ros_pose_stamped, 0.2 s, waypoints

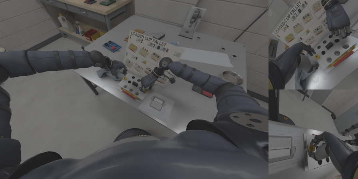R 421 -164 802, 0 0 -100, -26 97 0, 23, tips 15 28 124, 24 66 125, 6 66 125, -10 40 64, -21 39 58. L 526 -1 879, 0 0 -100, -56 83 0, 37, tips 15 -21 124, 24 -73 126, 6 -73 125, -10 -40 66, -21 -39 60. Base. Camera 118 -13 1356, 50 -10 -86, -19 -98 0
right_pose: {position: {x: 0.4214, y: -0.1641, z: 0.8016}, orientation: {x: -0.129, y: 0.992, z: 0.002, w: 0.003}}
right_gripper: {position: 0.0227}
right_thumb: {thumb_x: 0.0153, thumb_y: 0.0280, thumb_z: 0.1241}
right_index: {index_x: 0.0241, index_y: 0.0660, index_z: 0.1252}
right_middle: {middle_x: 0.0058, middle_y: 0.0656, middle_z: 0.1245}
right_ring: {ring_x: -0.0099, ring_y: 0.0398, ring_z: 0.0639}
right_little: {little_x: -0.0213, little_y: 0.0389, little_z: 0.0580}
left_pose: {position: {x: 0.5262, y: -0.0008, z: 0.8787}, orientation: {x: -0.291, y: 0.957, z: -0.002, w: 0.001}}
left_gripper: {position: 0.0370}
left_thumb: {thumb_x: 0.0154, thumb_y: -0.0211, thumb_z: 0.1241}
left_index: {index_x: 0.0237, index_y: -0.0730, index_z: 0.1255}
left_middle: {middle_x: 0.0063, middle_y: -0.0731, middle_z: 0.1249}
left_ring: {ring_x: -0.0100, ring_y: -0.0398, ring_z: 0.0659}
left_little: {little_x: -0.0215, little_y: -0.0388, little_z: 0.0600}
base: {forward: 0.0000, left: 0.0000, turn_left: 0.000}

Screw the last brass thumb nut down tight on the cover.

right_pose: {position: {x: 0.4202, y: -0.1633, z: 0.8016}, orientation: {x: 0.049, y: 0.999, z: 0.001, w: 0.003}}
right_gripper: {position: 0.0077}
right_thumb: {thumb_x: 0.0161, thumb_y: 0.0426, thumb_z: 0.1200}
right_index: {index_x: 0.0231, index_y: 0.0596, index_z: 0.1232}
right_middle: {middle_x: 0.0058, middle_y: 0.0593, middle_z: 0.1227}
right_ring: {ring_x: -0.0099, ring_y: 0.0398, ring_z: 0.0609}
right_little: {little_x: -0.0202, little_y: 0.0394, little_z: 0.0558}
left_pose: {position: {x: 0.5255, y: -0.0008, z: 0.8787}, orientation: {x: -0.289, y: 0.957, z: 0.000, w: -0.001}}
left_gripper: {position: 0.0368}
left_thumb: {thumb_x: 0.0161, thumb_y: -0.0203, thumb_z: 0.1242}
left_index: {index_x: 0.0237, index_y: -0.0734, index_z: 0.1255}
left_middle: {middle_x: 0.0056, middle_y: -0.0732, middle_z: 0.1248}
left_ring: {ring_x: -0.0100, ring_y: -0.0395, ring_z: 0.0654}
left_little: {little_x: -0.0213, little_y: -0.0387, little_z: 0.0600}
base: {forward: 0.0003, left: 0.0000, turn_left: 0.001}
